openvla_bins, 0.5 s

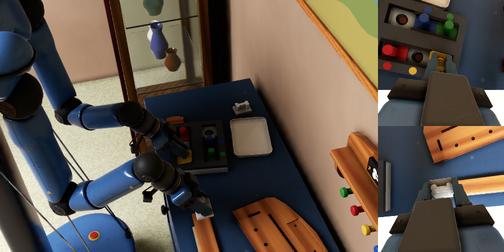R 39 211 1426, 62 50 60, 23 62 -75, 49. L -18 78 1653, 69 51 51, 10 63 -77, 19. Base. Camera 1198, -8 -75 -65

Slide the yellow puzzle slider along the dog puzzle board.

128 128 128 128 128 128 107 133 130 130 126 106 154 1 128 128 128
